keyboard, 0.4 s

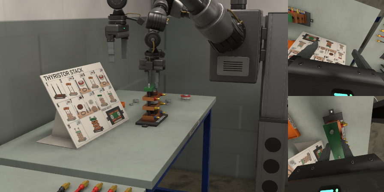R 36 321 1648, 0 100 0, 94 0 -34, 36. L -96 159 1365, 0 100 0, -32 0 -95, 110. Base. Camera 487, 0 22 98, 100 0 0

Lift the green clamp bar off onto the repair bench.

R> r31 x10
